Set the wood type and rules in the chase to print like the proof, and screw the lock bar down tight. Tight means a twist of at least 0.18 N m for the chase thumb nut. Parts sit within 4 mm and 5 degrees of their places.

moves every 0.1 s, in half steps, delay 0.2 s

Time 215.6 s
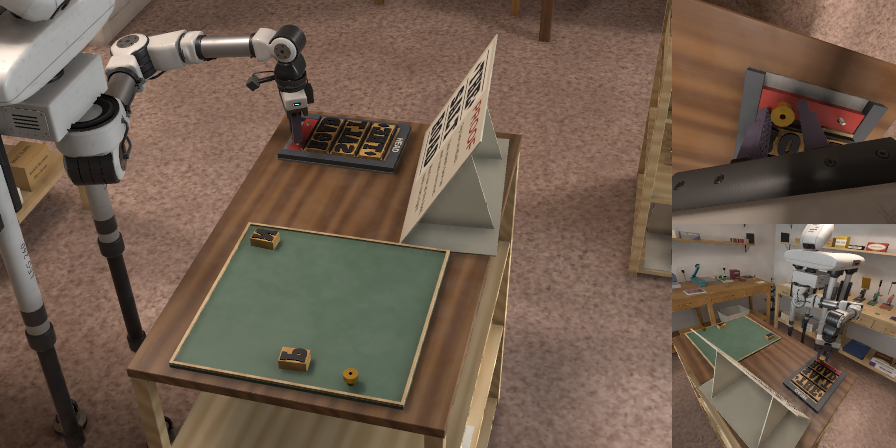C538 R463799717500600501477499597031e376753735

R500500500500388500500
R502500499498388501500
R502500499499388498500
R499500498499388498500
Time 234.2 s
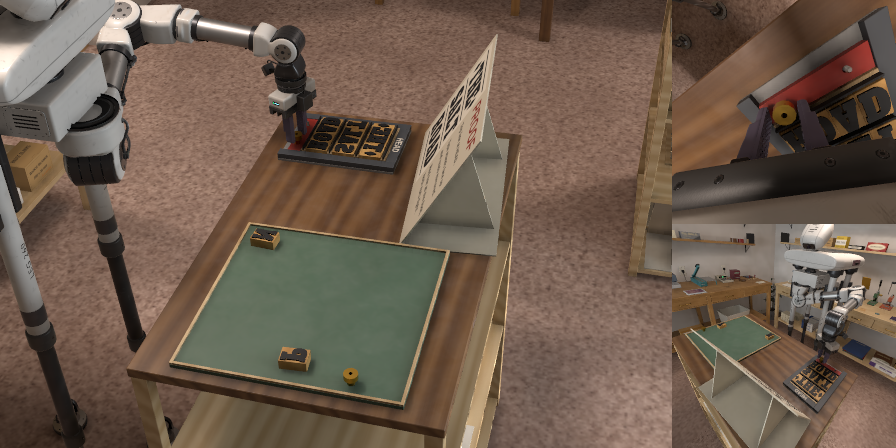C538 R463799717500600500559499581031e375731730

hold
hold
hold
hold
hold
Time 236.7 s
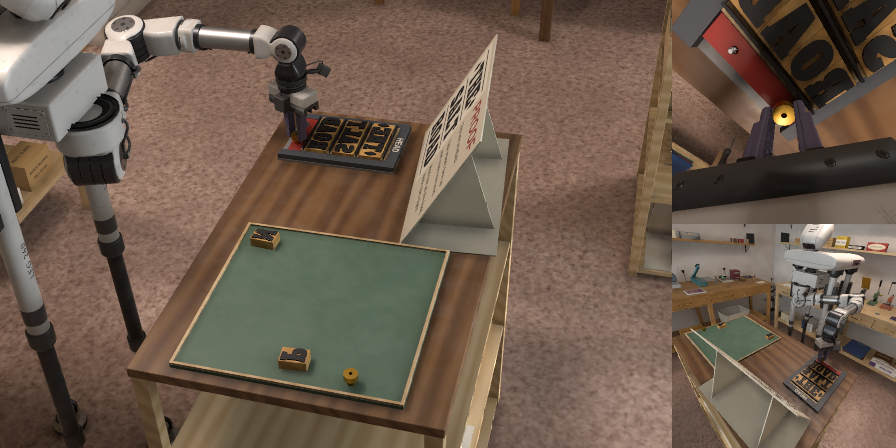C538 R464799717500600500567500426023e375742733

R498500501501604502500
R498500501501604502500
R498500501503606501500e504522503
R498500501503606501500
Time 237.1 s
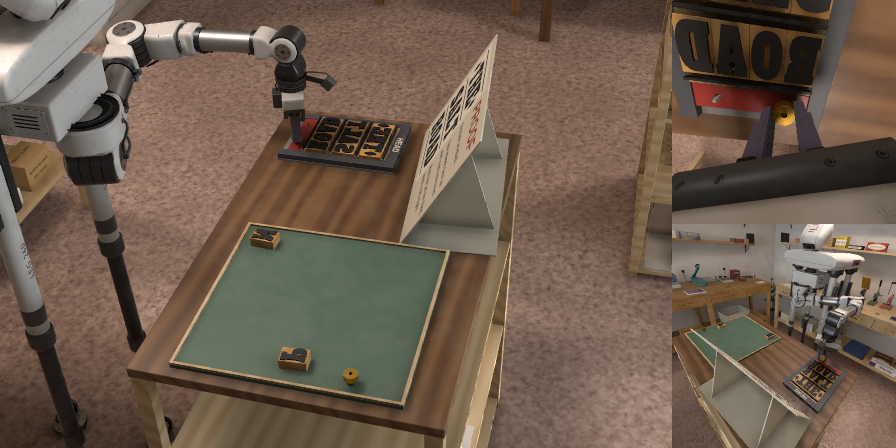C538 R464799717500600500506500400023e375745734

R498500501503604501500
R498500501503604501500
R498500501503604501500
R498500501503606501500
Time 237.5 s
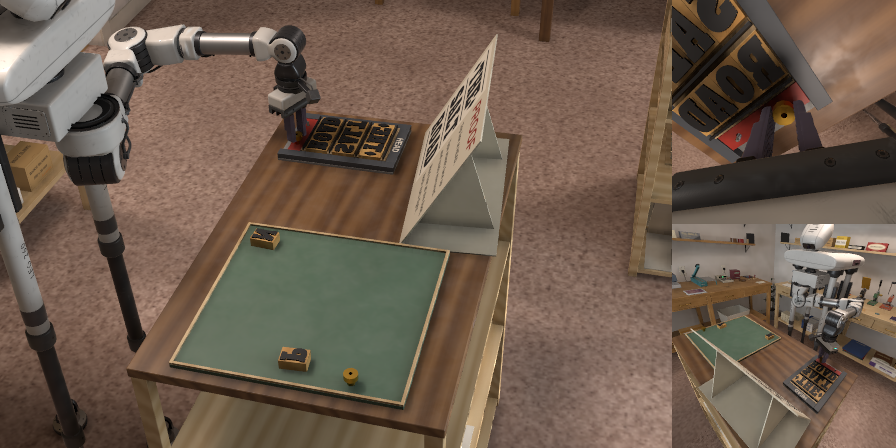C538 R464800717500600500427500431023e376749734

R498500501503606501500
R498500501501604502500
R499500503501604502500
R499500503503604501500
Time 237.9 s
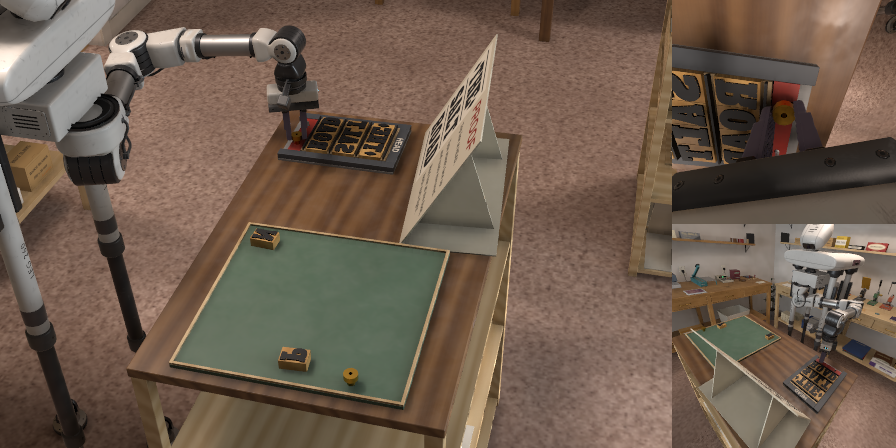C538 R464800717500600500400500493023e376751734

R499500503503604501500
R498500501503606501500
R499500503503606501500
R499500503503598501500
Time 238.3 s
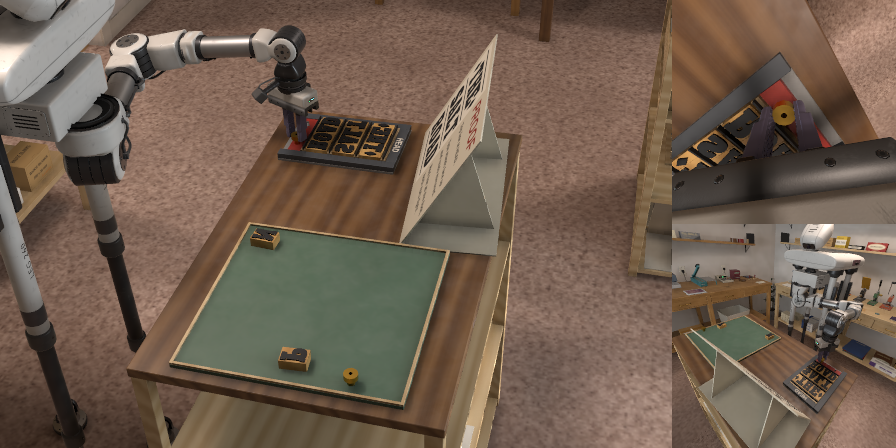C538 R464800717500600500431500572023e376753735

R499500503503560501500
R498500501503522501500
hold
hold
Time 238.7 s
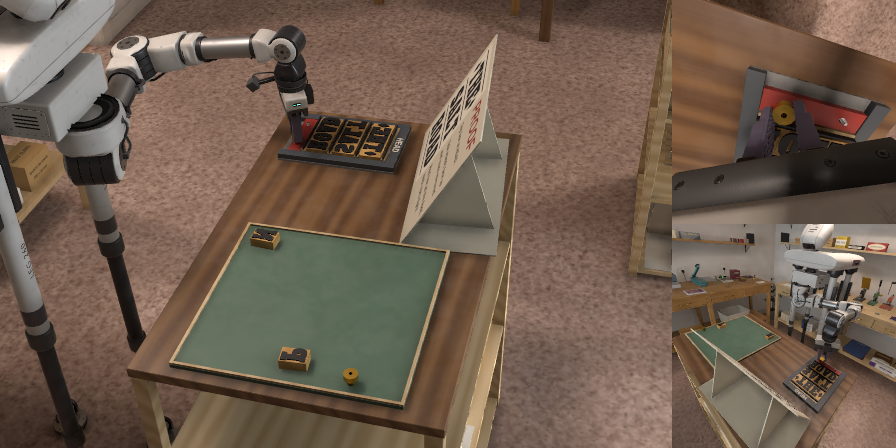C538 R464800717500600500480500598023e376754735

R499500503501498502510
R499500503501498502508
hold
hold
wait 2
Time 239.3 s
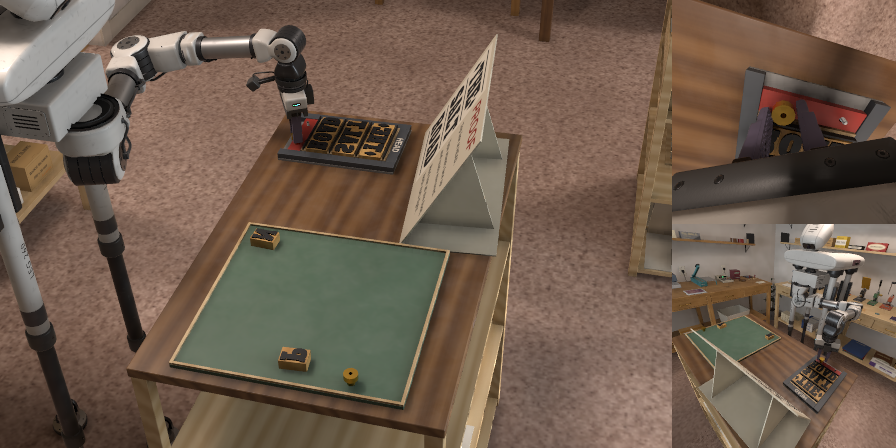C538 R464800717500600500480500598033e376754735

R499500498500494500500
R499500498500456500500
R500500500500416500500e500500500
R500500500499398498500
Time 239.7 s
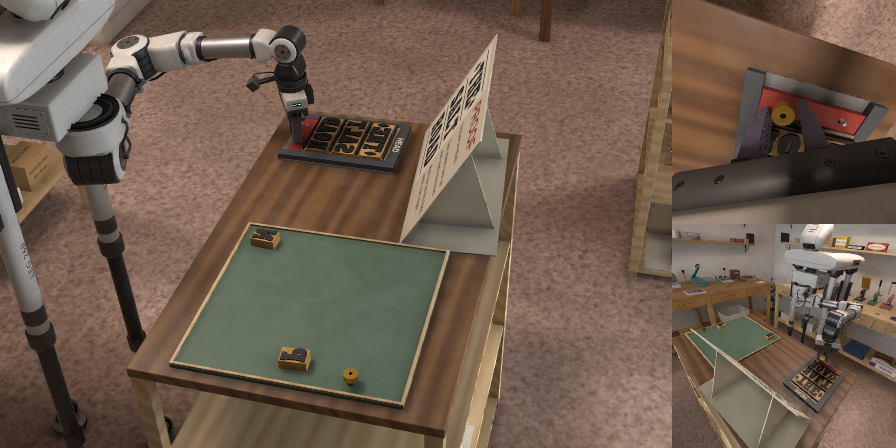C538 R463800717500600500475500597031e376754735

R500500500499396498500
R500498500500396500500
R502498499500394500500
R502500499499394498500
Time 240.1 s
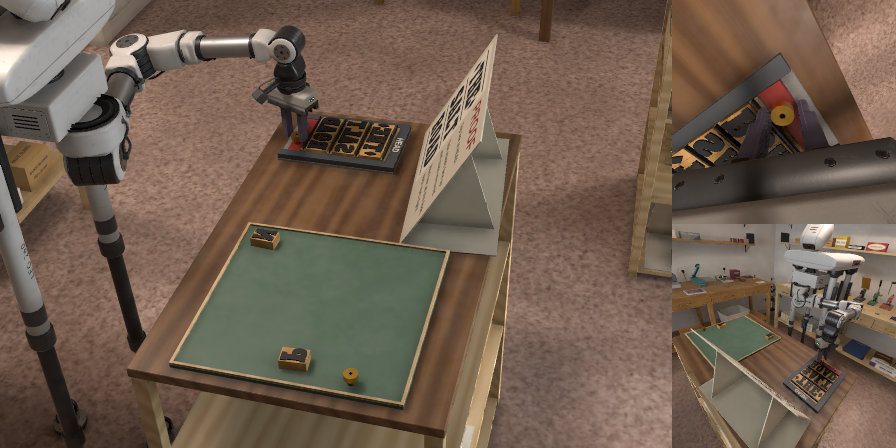C538 R463800717500600500416500554031e376753735

R500500500499394498500
R498500501497394499500
R500500500497396499500
R500500500500396500500e502492499
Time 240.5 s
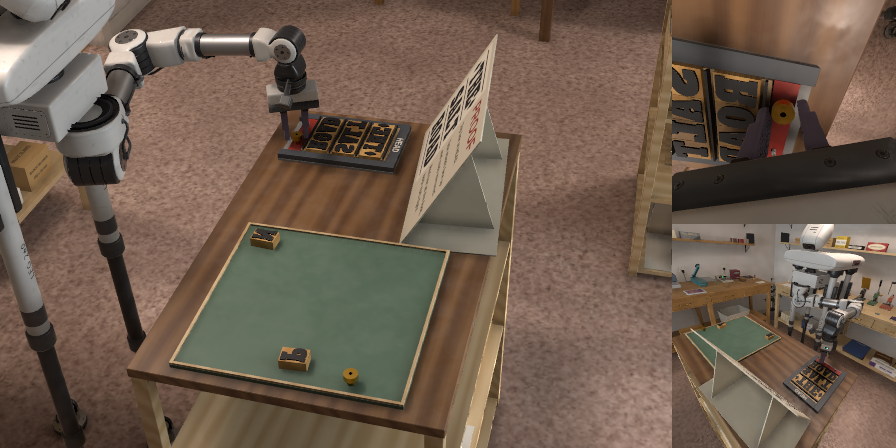C538 R463799717500600501402500478031e376750734

R500500500500394500500
R500500500499394498500
R500500500499394498500
R500500500500394500500
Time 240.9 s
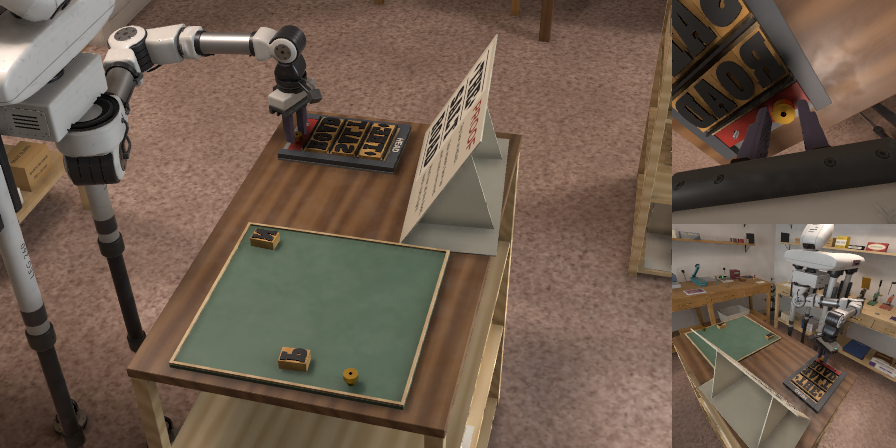C538 R463799717500600500438500421031e376748734

R500500500500396500500
R500500500499396498500
R500500500499394498500e499490498
R500500500499394498500
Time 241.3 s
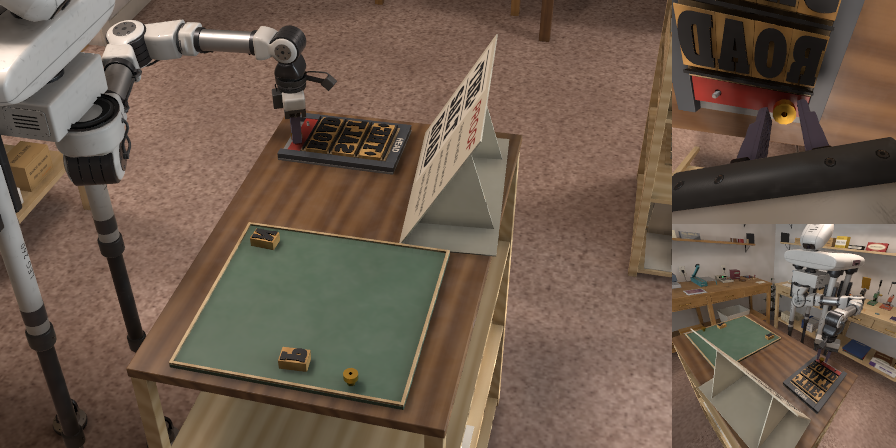C538 R463799717500600501521501402031e375745734

R500500500500402500500
R500500500498438501500
hold
hold
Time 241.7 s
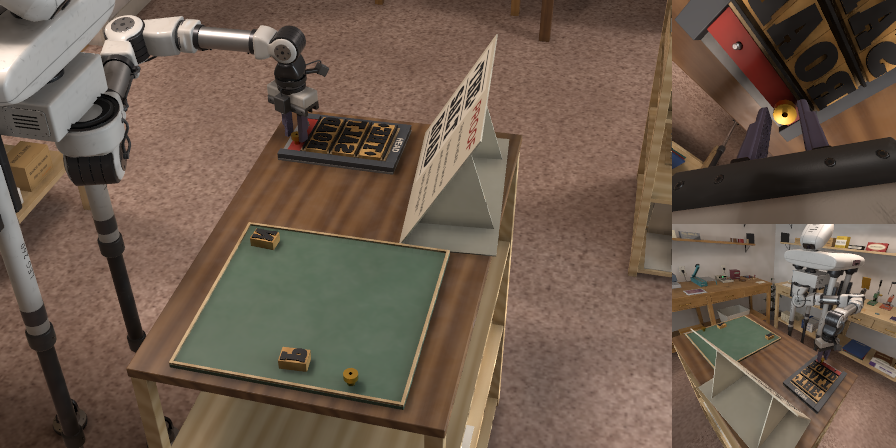C538 R463799717500600501581501441031e375742733

R500500500500500500486
hold
hold
hold
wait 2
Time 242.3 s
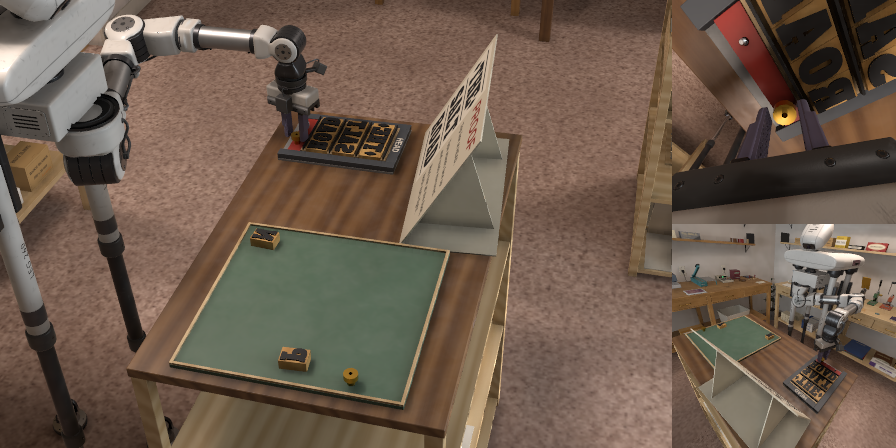C538 R463800717500600500583500445028e375741733

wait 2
R498500501502544499490
R498500501502588499500
R498500501501604502500
R498500501501606502500
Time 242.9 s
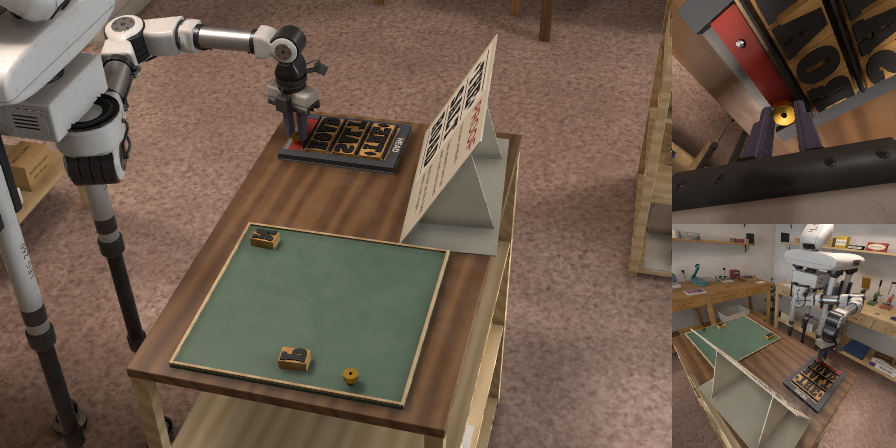C538 R464800717500600500581500442024e375742733

R498500501501606502500
R498500501503604501500
R498500501503606501500
R498500501503606501500
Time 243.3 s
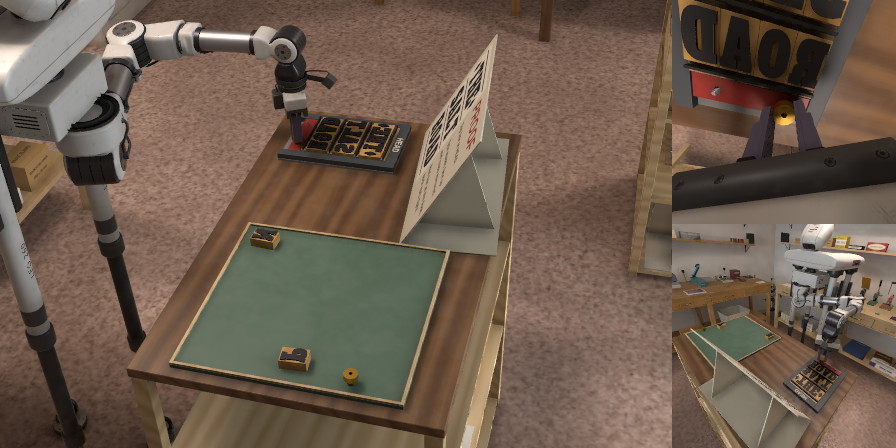C538 R464800717500600500508500400023e375745734

R498500501503606501500
R498500501503606501500
R498500501503606501500e501516502
R498500501503604501500
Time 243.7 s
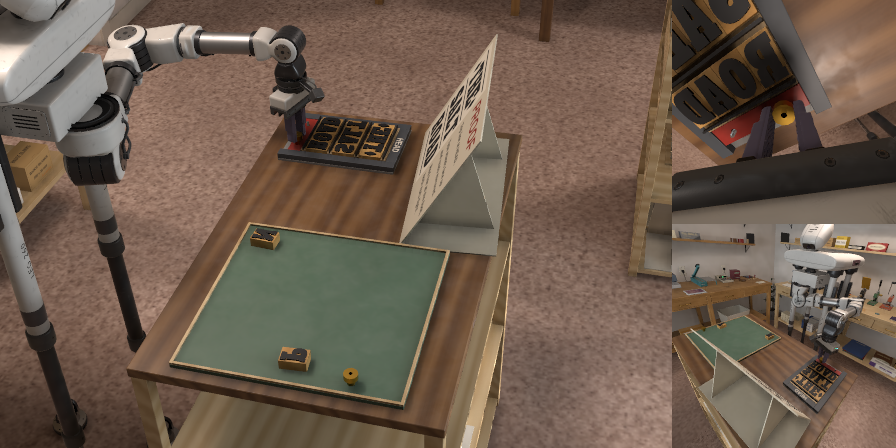C538 R464800717500600500436500423023e375748734

R498500501501604502500
R498500501501600502500
R499500503501574502500
R499500503501546502500
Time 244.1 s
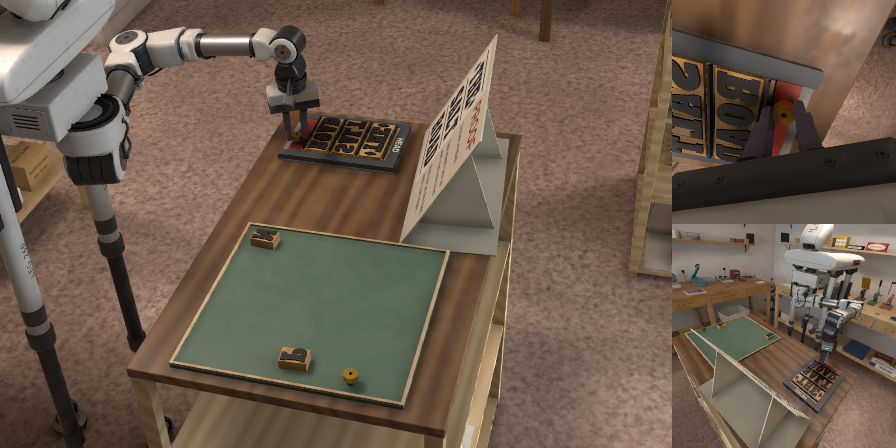C538 R464800717500600500400500491023e376751734

R499500503503532501500
R499500503503528501500
R499500503501528502500
R499500503500528500500
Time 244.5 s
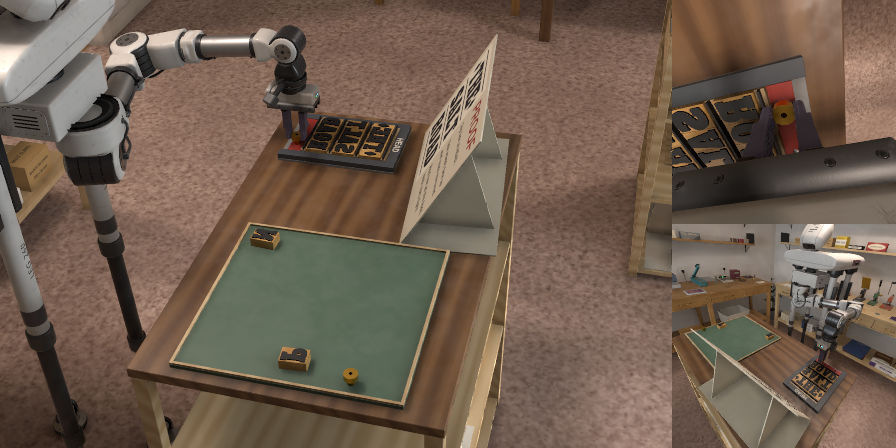C538 R464800717500600500405500532023e376752734

R499500503500528500500
R499500503502526499500
R499500503502526499500
R499500503501528502500
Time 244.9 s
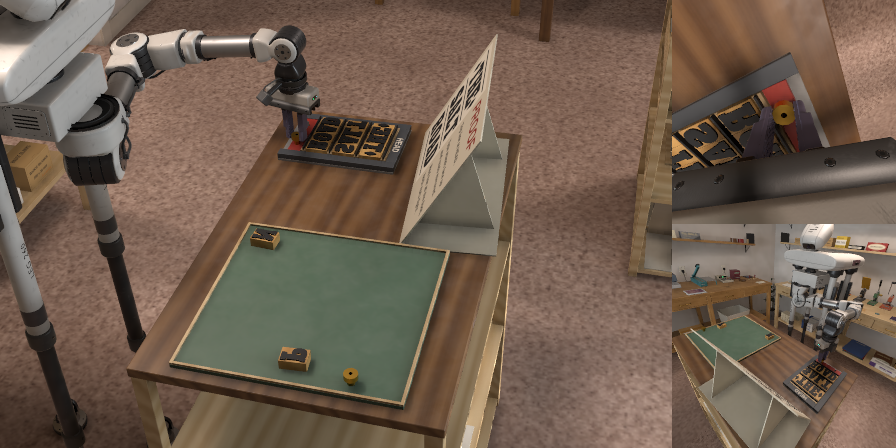C538 R464800717500600500414500551023e376753734

R499500503501528502500
R499500503502528499500
R499500503502528499500
R499500503501528502500
